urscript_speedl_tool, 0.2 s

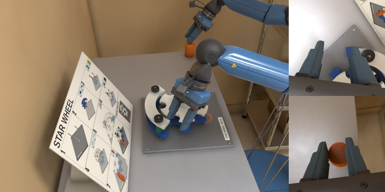R 168 662 1186, -60 80 -8, -13 1 99, 30. L 60 602 591, -37 91 -17, -65 -13 75, 44. Base. Camera 1611, -4 65 76, 100 7 0

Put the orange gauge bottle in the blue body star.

speedl(in_tool([0.000, 0.000, 0.000, 0.00, 0.00, 0.00]), a=5) # right
rq_move(252) # right
speedl(in_tool([0.014, -0.147, -0.034, -0.16, 0.70, 0.83]), a=5) # left
rq_move(136) # left
set_base([0.000, 0.000, 0.00])
